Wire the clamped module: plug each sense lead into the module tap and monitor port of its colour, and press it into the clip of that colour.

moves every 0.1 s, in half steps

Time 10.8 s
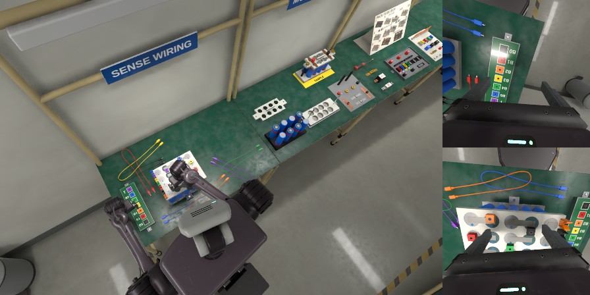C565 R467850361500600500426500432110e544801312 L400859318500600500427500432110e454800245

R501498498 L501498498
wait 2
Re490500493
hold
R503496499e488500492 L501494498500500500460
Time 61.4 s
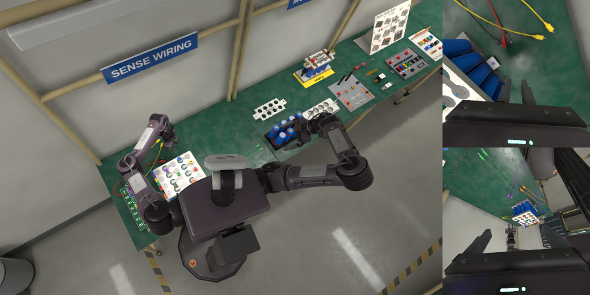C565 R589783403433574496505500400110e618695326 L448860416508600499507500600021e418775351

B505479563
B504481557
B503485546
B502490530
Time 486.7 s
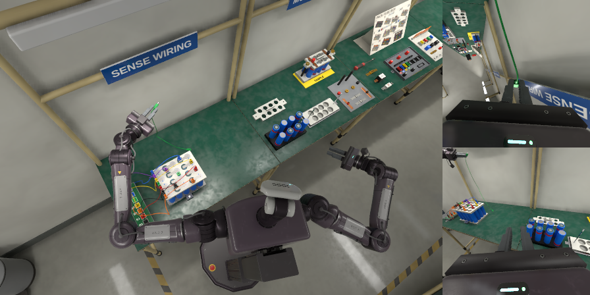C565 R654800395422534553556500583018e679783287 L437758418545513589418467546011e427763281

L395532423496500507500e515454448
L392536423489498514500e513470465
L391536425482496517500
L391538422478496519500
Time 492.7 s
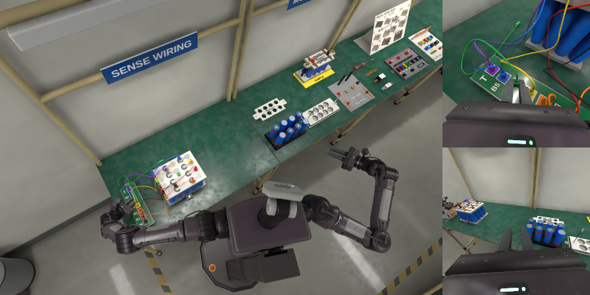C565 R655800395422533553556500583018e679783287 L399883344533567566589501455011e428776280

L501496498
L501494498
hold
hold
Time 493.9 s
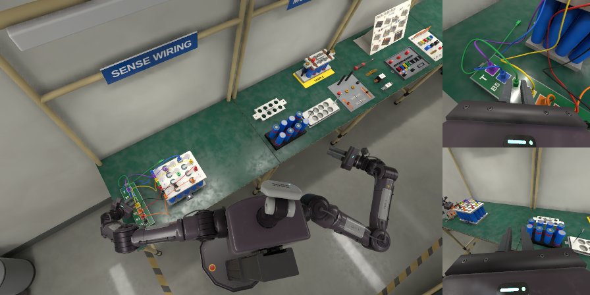C565 R654800396422534553556500583018e679783287 L399882344532569565590500456018e427773280

L494478484498498499500
L488454471498498496503
L488422464499492487500
L494396465497484475500
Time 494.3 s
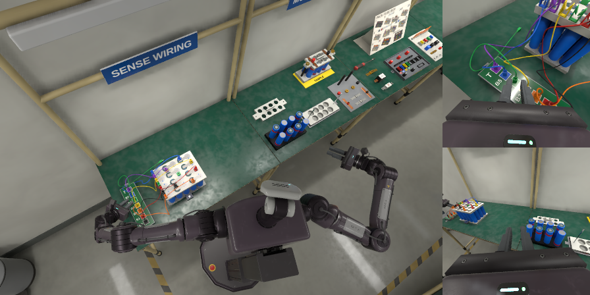C565 R654800396422534553556500583018e679783287 L397870338533567566592493460018e427766280

L505384482494476461500
L516382501492470450500
L525380509491468444500
L533378512490466441500
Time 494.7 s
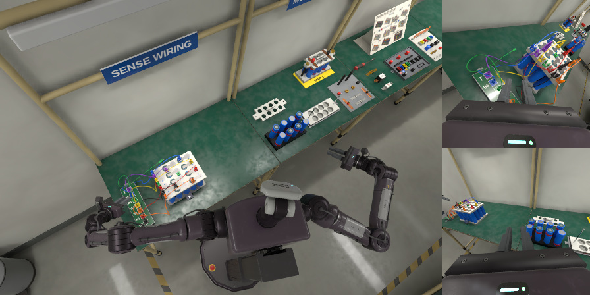C565 R654800396422534553556500583018e679783287 L400844338541558570589458483021e429752278

L546382518487468439500
L559390524485472438500
L570396528485474438500
L574402529484476440500
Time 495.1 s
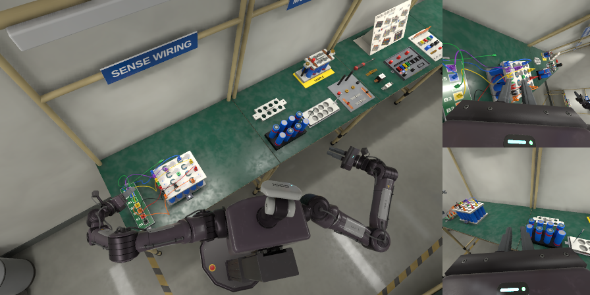C565 R654800396422534553556500583018e679783287 L414820344549545574562422507021e435738272

L571410527485478443500
L562418526488480449500
L551432521489484457500
L540446516491488466500
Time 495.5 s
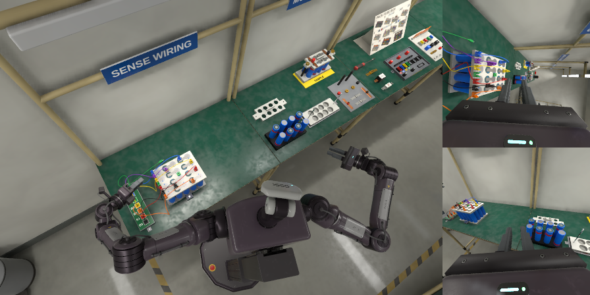C565 R654800396422534553556500583018e679783287 L426804349553534578528407522021e442730264

L528462511495490475500
L519474508496494483500
L509486501
L503494499499500497500
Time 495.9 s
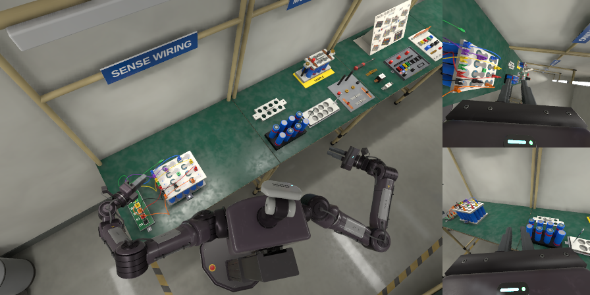C565 R654800396422534553556500583018e679783287 L430799351553531579518405525021e445728261

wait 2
R501500498 L499500497
hold
L499500497
L499502497
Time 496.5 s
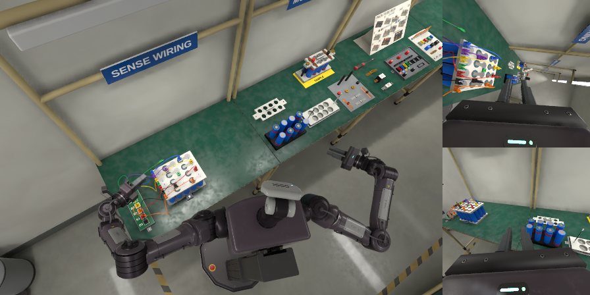C565 R654800396422534553556500583018e679783287 L430799351553531579517405526021e445728261

hold
hold
hold
B501503503
B502512511
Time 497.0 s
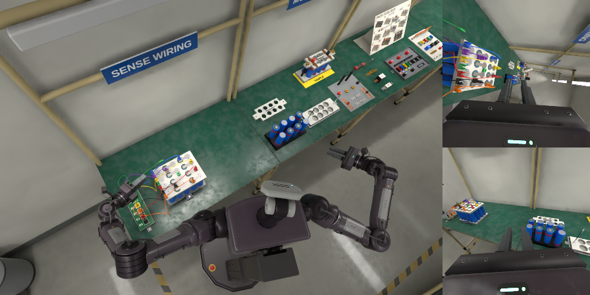C565 R654800396422533553556500583018e679783287 L429799350553531579517405526021e445728261

B503525523
B504538535
B505548544
B506555551
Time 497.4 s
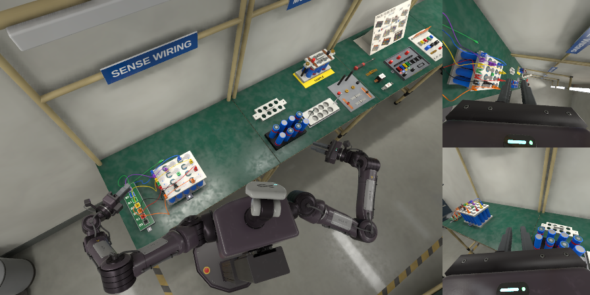C565 R628800403417533545547500588018e663784297 L409799336545531584515405527021e432729248

B506558554
B506558555
B505554552
B505548546
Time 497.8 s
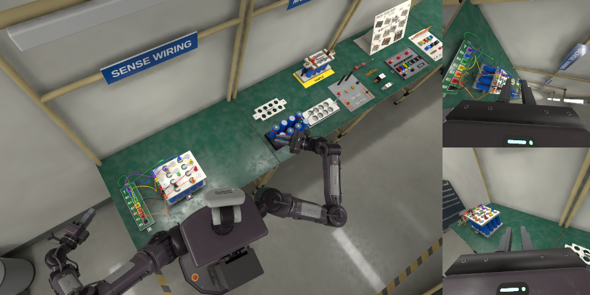C565 R581800410411534530532500595018e635783311 L377800307531531590510405529021e416728225

B504540538
B503530528
B502517516
hold
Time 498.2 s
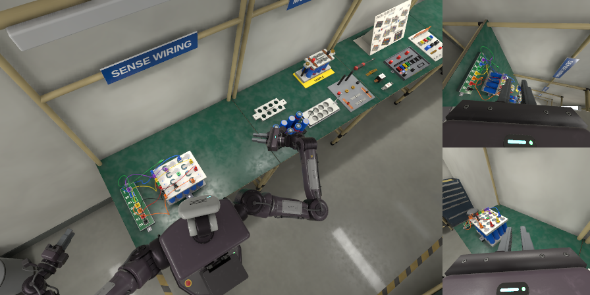C565 R556799409409534522524500597018e619783316 L361800289523531592507405530021e408728211

hold
hold
hold
hold
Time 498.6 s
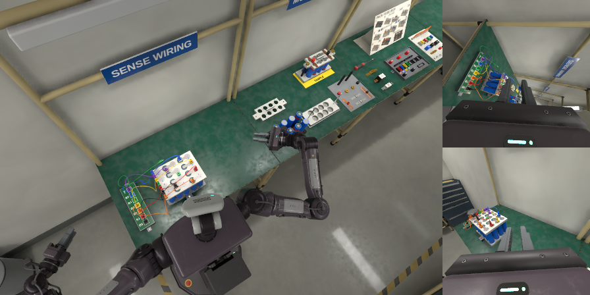C565 R559800410408533522524500597018e619783316 L364799290523531592508405530021e408728211

hold
hold
hold
hold
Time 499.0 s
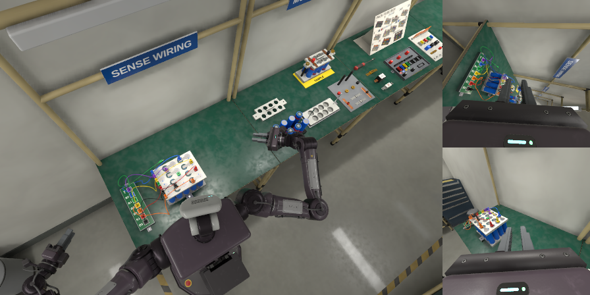C565 R557800410409534522524500597018e619783316 L362800289523531592507405530021e408728211

L510474511499500497500
L516458527499500494500
L535478561497500486500
L553508594496500476500
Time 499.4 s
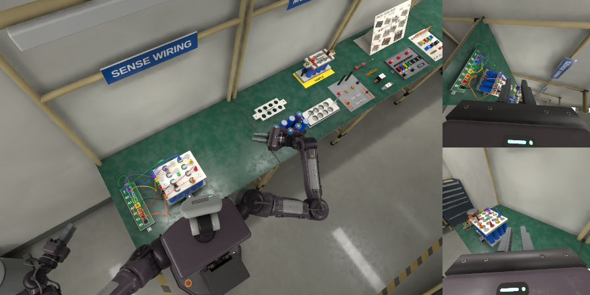C565 R558800409409534522524500597018e619783316 L366794297524531592502405531021e410725212

L563524610494502472500
L563528612494502472500
L561528611494500472500
L563528610494500472500
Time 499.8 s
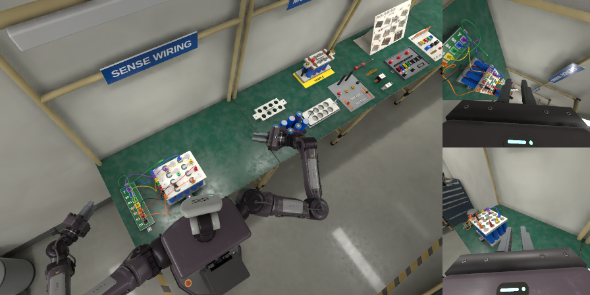C565 R558800410409534522524500597018e619783316 L380800322532529590483408535021e402729217

L564528608495500475500
L563528610495500475500
L561528608493500474500
L558528606493500474500
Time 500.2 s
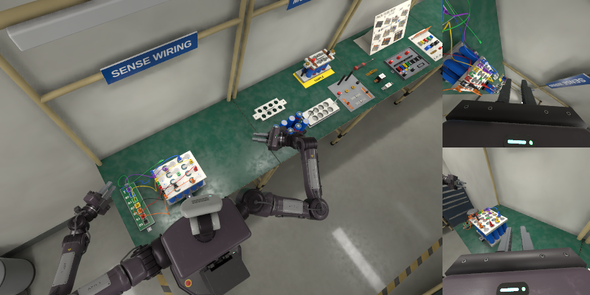C565 R558800410409534522524500597018e619783316 L394807346538526589465415539021e389747222

L551524597494500477500
L543522588491498480500
L546524587486498481500e489666562
L556528598480500483500e494648601
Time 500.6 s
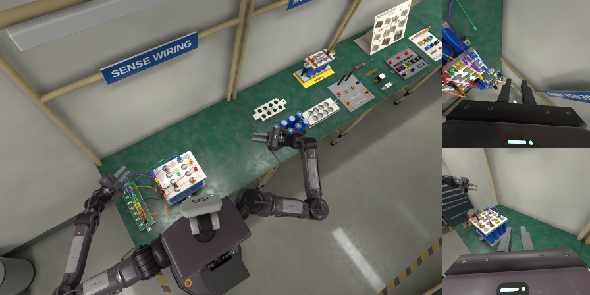C565 R558800410409534522524500597018e619784316 L403812364541525588453423544021e383783230

L562534607474502481500e499618630
L561550604467502481500
L557568592462502485500
L549590575458502487500
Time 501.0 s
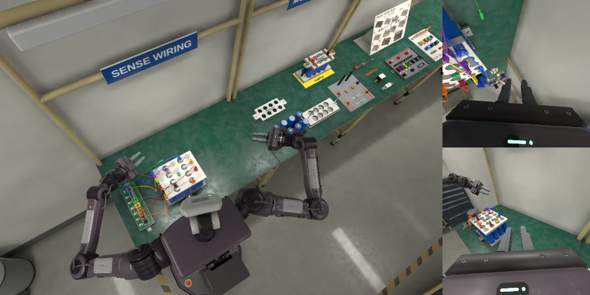C565 R558800410409534522524500597018e619783316 L417824390547539579444444561021e384803259

L539608558455500488500
L529620543454498490500
L525626535453498491500
L524626532453498491500
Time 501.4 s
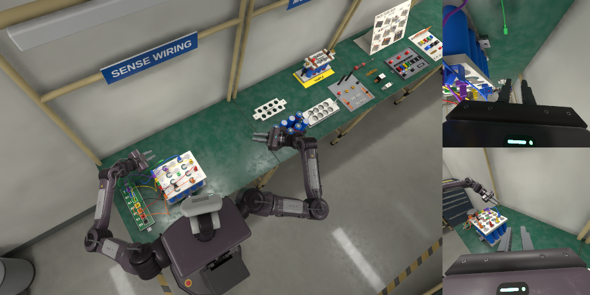C565 R558800410409534522524500597018e619783316 L425849401552559562440473576021e390806283

L523622531457500493500e551484616
L517612525463500495500e557476611
L508594517473498497500e559478593
L502570504487498499500e547488559
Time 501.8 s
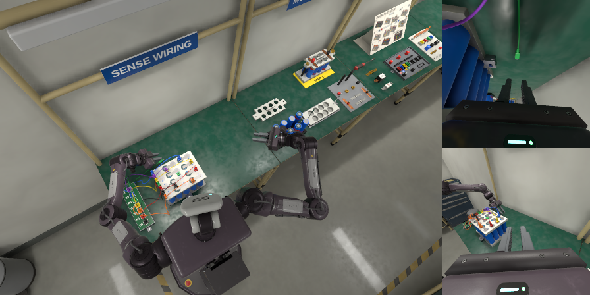C565 R558800410409534522524500597018e619784316 L430874408555571543440498580021e402803306

L497544498496498500500e531496530
L496520495e516500515
hold
hold
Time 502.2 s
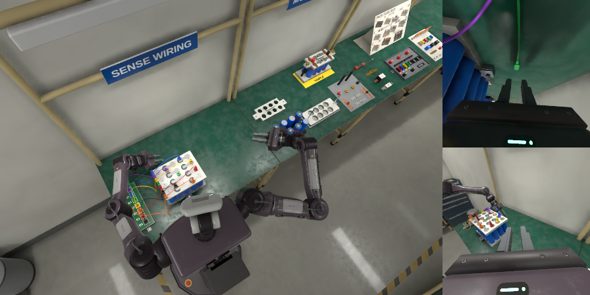C565 R558800410409534522524500597018e619784316 L429880408555572542439500579021e406803310

hold
L500514496
L499530494
L497536493
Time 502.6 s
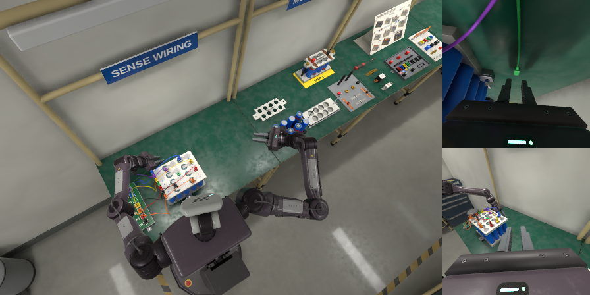C565 R558800410408534522524500597018e619784316 L429885407555572542439500579021e408803311

L499532494
L500528496
L499520497500500500479
L499508497
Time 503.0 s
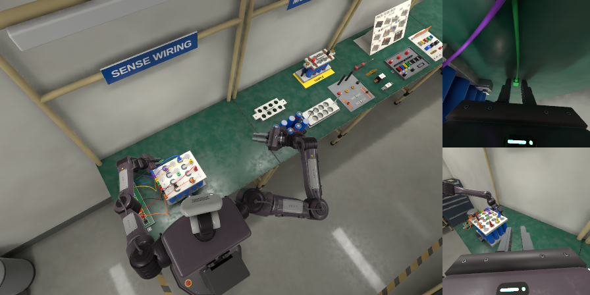C565 R558800410408534522524500597018e619784316 L429891407555572542439500579021e414803316

hold
hold
hold
hold
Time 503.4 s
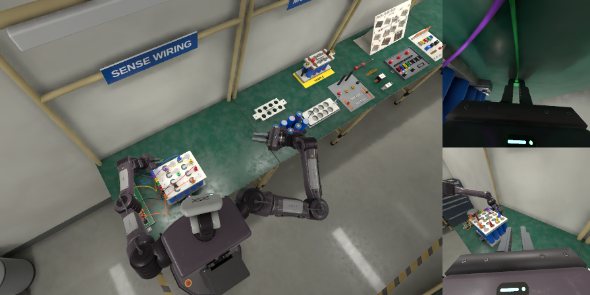C565 R558800410408534522524500597018e619784316 L429891408555572542439500579011e415803317

L500492496
L502468497503500499500
L498440503507498497500
L483418522520494494500
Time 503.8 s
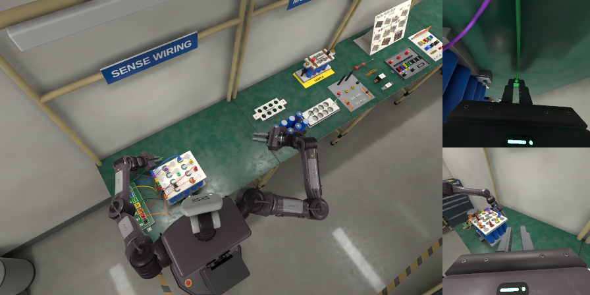C565 R558800410408534522524500597018e619784316 L428882409555570546438498579011e409804311

L471408545536490488500
L461416560548486485500
L454428561550484485500
L432426535537484491500
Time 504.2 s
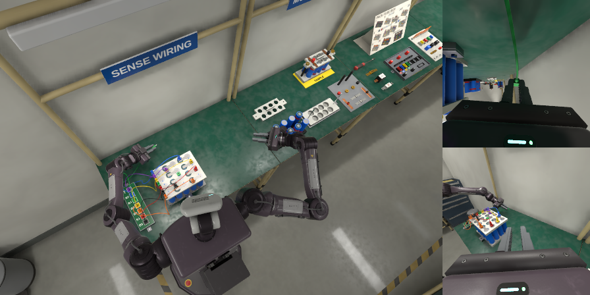C565 R558800410408534522524500597018e619784316 L419865421555545570430480568011e404806305

L411418502517486499500
L400414481496492507500
L400416471480496513500
L409414465477496514500
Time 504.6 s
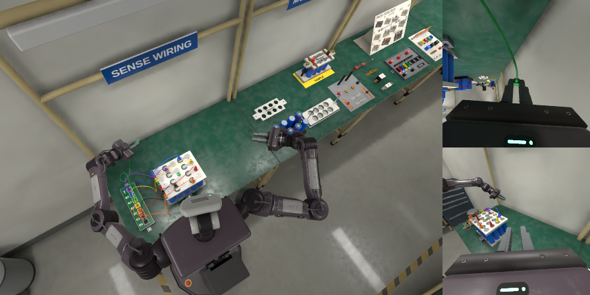C565 R558800410409534522524500597018e619784316 L397846418547552571427478564011e394799300

L418410457482498510500
L427404448488500504500
L431400441493500503500
L438400434
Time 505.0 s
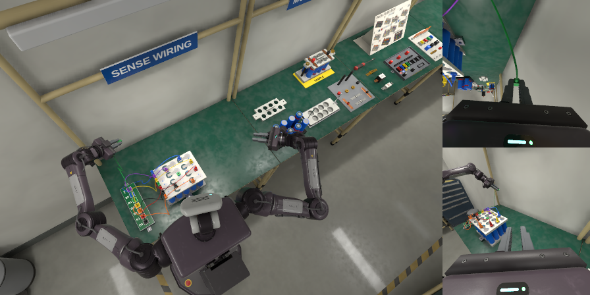C565 R558800410408533522524500597018e619784316 L381825407544559568427480565011e386786295

L449400429
L465402418e465460437
L483408405e462458411
L500420393e466466397
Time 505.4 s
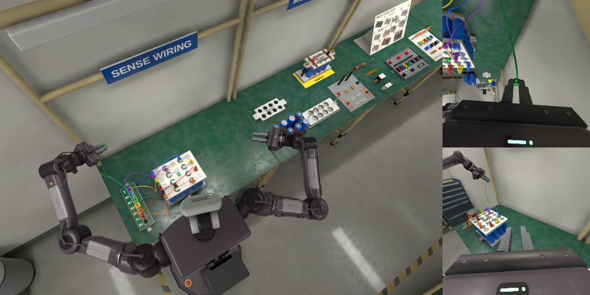C565 R558800410408534522524500597018e619783316 L374807391544559567427480565011e378778279

L513426387498502499500e481470393
L522430385
L523432387
L523432387
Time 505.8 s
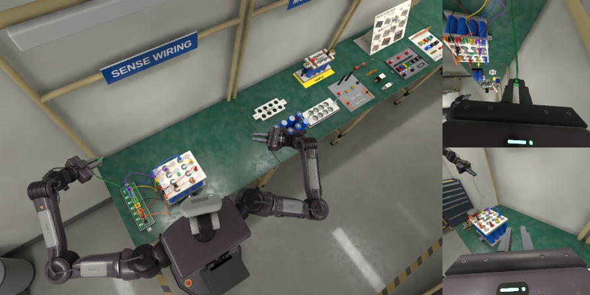C565 R558800410408534522524500597018e619783316 L378790364544560567427481565011e375772254

L522430385
L523428387
L522430388
L520436396
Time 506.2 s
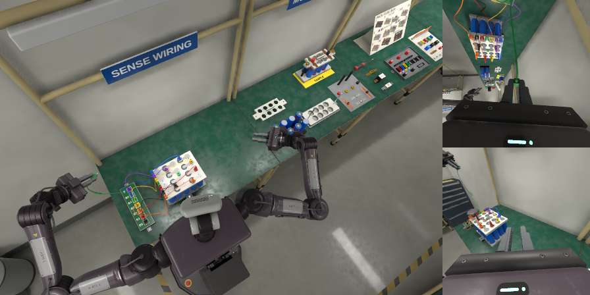C565 R558800410408534522524500597018e619783316 L382776342544560567427481565011e380767234

L519444408
L515456429
L510468452
L505482477
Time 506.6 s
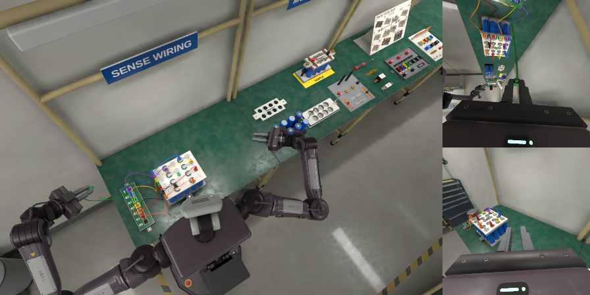C565 R558800410408534522524500597018e619783316 L386766326544560567427481566011e385763223

hold
hold
hold
hold
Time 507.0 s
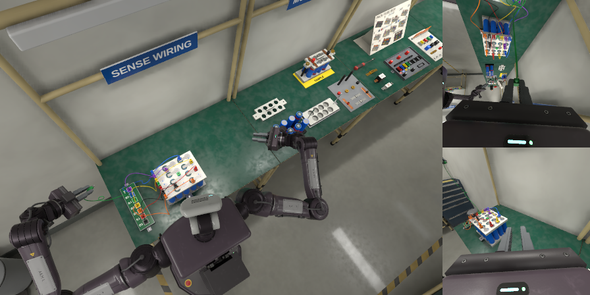C565 R558800410409534522524500597018e619783316 L386766326545560566427481566011e385763223

hold
L502504497
L509528504497502501500
L518560509493506500500
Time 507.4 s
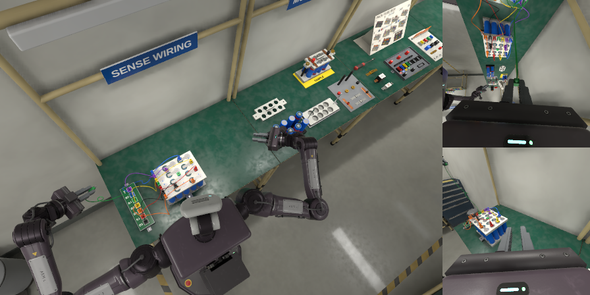C565 R558800410409534522524500597018e619783316 L387771327545561565428482567011e385763222

L526592515488510500500
L534614517487514499500
L539626521487516499500
L539628521486514500500
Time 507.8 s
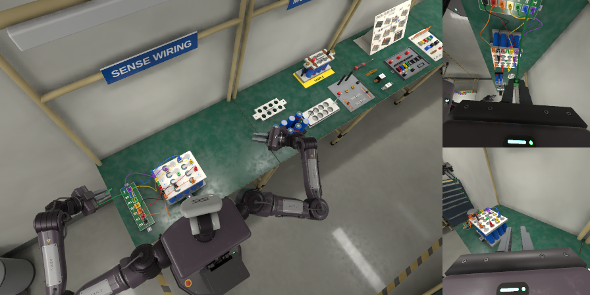C565 R558800410409534522524500597018e619783316 L395796331553566553436490576011e385764223

L539626521486514500500
L541624522486514500500
L553616529487512501500
L567606541490508501500
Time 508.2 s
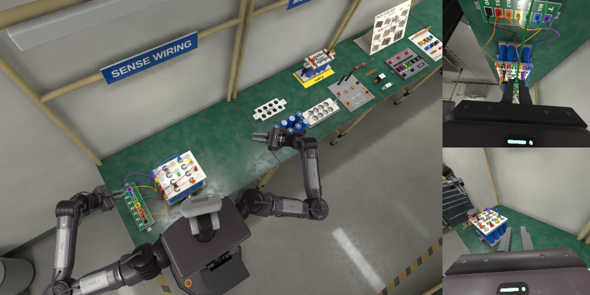C565 R557800410409534522524500597018e619783316 L405823338557571540444499583011e380772233

L580586549
L588568555e489540557
L585550553500500500500
L576538549
